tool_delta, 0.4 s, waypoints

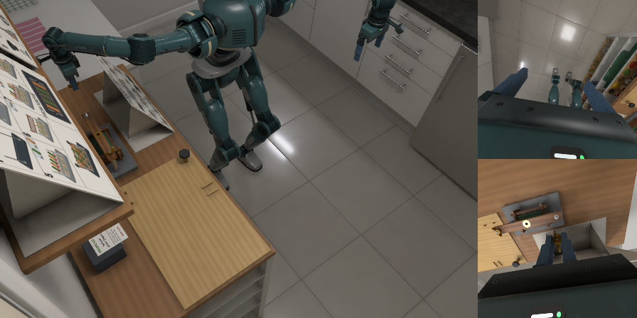R -604 1099 1133, 0 100 0, -56 0 83, 16. L 482 1012 1231, 0 100 0, -76 0 -65, 110. Base. Camera 1403, 1 81 59, 100 -1 0

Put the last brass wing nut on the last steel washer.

R501498585500500500484 L500500500 B499500500
